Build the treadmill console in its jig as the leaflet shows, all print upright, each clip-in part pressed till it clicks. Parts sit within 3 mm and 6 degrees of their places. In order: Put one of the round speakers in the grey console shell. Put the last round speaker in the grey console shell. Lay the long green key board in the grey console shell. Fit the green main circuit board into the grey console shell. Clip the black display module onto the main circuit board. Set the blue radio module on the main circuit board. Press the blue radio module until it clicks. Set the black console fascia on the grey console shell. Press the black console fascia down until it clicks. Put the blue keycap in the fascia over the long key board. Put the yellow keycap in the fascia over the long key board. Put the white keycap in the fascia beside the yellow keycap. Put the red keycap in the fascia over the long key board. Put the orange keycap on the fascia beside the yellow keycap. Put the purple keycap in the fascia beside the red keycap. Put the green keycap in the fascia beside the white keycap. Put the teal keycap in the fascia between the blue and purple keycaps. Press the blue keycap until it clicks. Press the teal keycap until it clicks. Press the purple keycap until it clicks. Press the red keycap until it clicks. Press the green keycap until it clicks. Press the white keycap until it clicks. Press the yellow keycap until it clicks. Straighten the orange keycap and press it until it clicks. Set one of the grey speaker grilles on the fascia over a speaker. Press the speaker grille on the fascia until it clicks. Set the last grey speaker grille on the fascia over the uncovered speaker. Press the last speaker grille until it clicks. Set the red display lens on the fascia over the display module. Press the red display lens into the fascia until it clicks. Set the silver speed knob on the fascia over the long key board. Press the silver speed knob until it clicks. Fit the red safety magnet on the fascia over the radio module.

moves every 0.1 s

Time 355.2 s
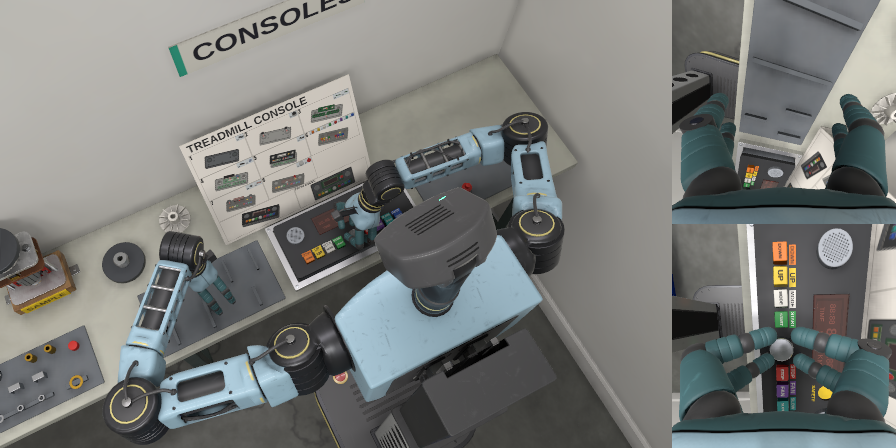C567 R509838386467593483455500589012t519486609i519514609m481518617r481482618e603778415 L429828351501600500431501573112t518566631i519434631m481434631r481566631e422760275

R563491531m500496492r500504492e569480485
R571500536e573477477
R573503538t500494500i500506500m500504496r500497495 L501500500
R573503538r500495498
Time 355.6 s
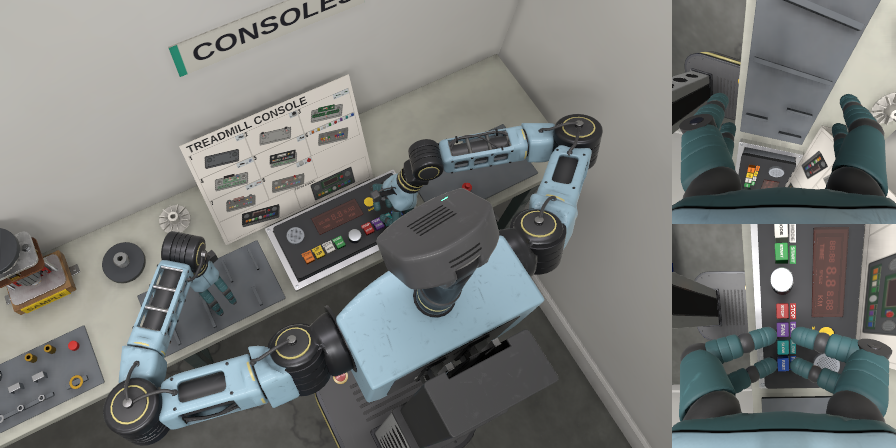C567 R533834398466592483455499589013t519485609i519515609m481515610r481484610e627770408 L429827351501600500431501573112t518566631i519434631m481434631r481566631e422760275

R574503537
R574503537
R573503537t500499500
R570503536
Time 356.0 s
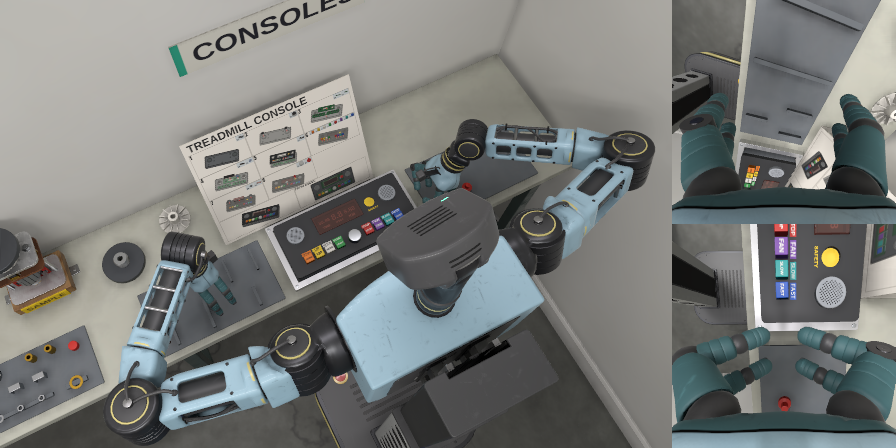C567 R558835411466592483455499589024t519480609i519520609m481520609r481480609e645763393 L429827351501600500431500573112t518566631i519434631m481434631r481566631e422760275

R564506532
R554513527
R539521520
R524529512
